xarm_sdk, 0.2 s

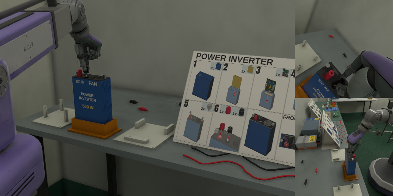R 753 4 231, 0 0 -100, 100 -10 0, 0, tips 15 38 122, 16 63 122, 7 32 71, -8 28 65, -17 31 56. Base. Camera -546 -453 535, 94 18 -29, 18 -98 -2
arm.set_servo_cartesian([752.7, 4.2, 231.4, -180.0, -0.1, 84.3])
arm.set_gripper_position(0)
arm.move_thumb(15.3, 37.5, 121.7)
arm.move_index(15.8, 62.6, 122.3)
arm.move_middle(6.6, 31.9, 70.6)
arm.move_ring(-7.9, 28.1, 65.0)
arm.move_little(-16.6, 30.7, 56.4)
base.move(0.0, 0.0, 0.0)

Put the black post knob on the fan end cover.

arm.set_servo_cartesian([752.5, 4.8, 225.6, -180.0, -0.1, 84.3])
arm.move_thumb(18.4, 51.0, 116.7)
arm.move_index(17.0, 53.1, 120.4)
arm.move_middle(6.6, 32.3, 70.0)
arm.move_ring(-8.1, 28.4, 63.7)
arm.move_little(-15.9, 30.6, 57.6)
